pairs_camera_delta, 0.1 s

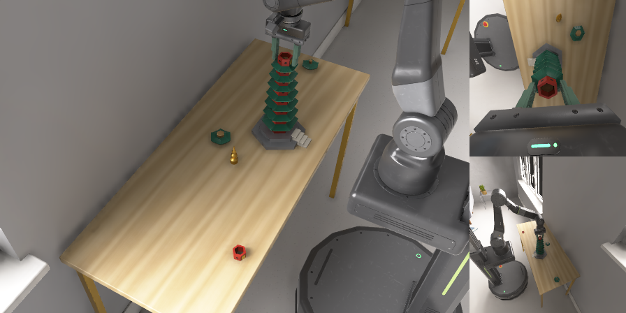R 140 -274 1407, 0 67 74, -87 -36 33, 50. Base. Camera 1852, 0 -67 -74

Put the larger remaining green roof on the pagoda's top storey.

position x=-1 y=-3 z=-4 rotation rx=-0.1 ry=-0.1 rz=+0.0
